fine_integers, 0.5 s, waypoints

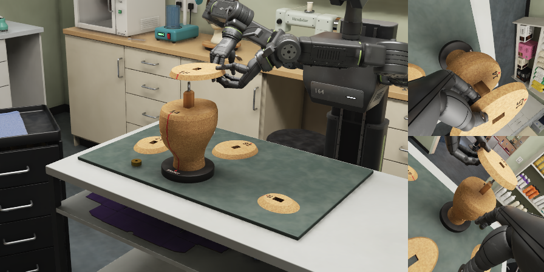R 470 -238 1121, 0 1 -100, 100 0 0, 81, tips 13 -11 103, 20 88 105, 5 90 105, -8 33 55, -18 33 50. L 646 -140 1181, 43 -90 9, -15 3 99, 8, tips 13 -27 105, 17 -48 106, 4 -47 105, -10 -45 102, -23 -43 92. Base. Camera 1923 733 1591, -76 -54 -36, -59 81 2
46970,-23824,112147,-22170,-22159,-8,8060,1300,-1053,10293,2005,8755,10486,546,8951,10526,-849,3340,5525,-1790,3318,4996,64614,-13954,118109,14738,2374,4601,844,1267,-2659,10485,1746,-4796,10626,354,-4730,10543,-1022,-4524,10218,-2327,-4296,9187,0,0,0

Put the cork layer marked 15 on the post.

46907,-23761,112184,-22164,-22172,20,8060,1307,-1047,10294,2025,8946,10413,549,8947,10524,-856,3341,5516,-1818,3239,5041,65707,-15965,118232,14620,2975,4958,0,1163,-4266,9996,1684,-3739,10233,307,-4424,10399,-1032,-4349,10197,-2313,-4339,9173,-2,-7,-1
